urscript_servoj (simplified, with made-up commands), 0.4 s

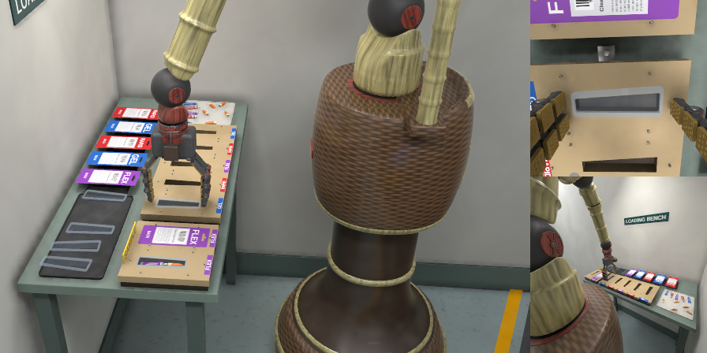R joints -25 26 41 87 -1 26 -63, 524 228 48, 0 -1 -100, 100 -3 0, 111. Torso joints 237. Camera 339 1397 871, -1 -84 -54, -100 -1 3
servoj([-0.4335, 0.4616, 0.7090, 1.5185, -0.0104, 0.4507, -1.0962])
rq_move(40)
set_torso([0.237])

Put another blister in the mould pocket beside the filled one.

servoj([-0.4329, 0.5183, 0.6259, 1.4076, -0.0081, 0.5887, -1.0997])
rq_move(0)
